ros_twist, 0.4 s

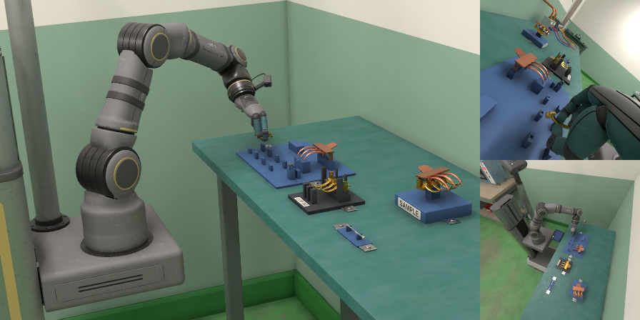R 432 108 847, 13 -19 -97, -13 -98 17, 0, tips 14 31 90, 16 47 91, 5 37 57. Base. Camera -163 -1524 1399, 30 90 -32, 94 -33 -5

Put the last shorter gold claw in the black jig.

twist: {linear: {x: 0.012, y: -0.209, z: 0.009}, angular: {x: -0.02, y: 0.10, z: -0.11}}
gripper: {position: 0.000}
thumb: {thumb_x: 0.000, thumb_y: 0.000, thumb_z: 0.000}
index: {index_x: 0.000, index_y: 0.000, index_z: 0.000}
middle: {middle_x: 0.000, middle_y: 0.000, middle_z: 0.000}
cmd_vel: {linear: {x: 0.000, y: 0.000}, angular: {z: 0.000}}
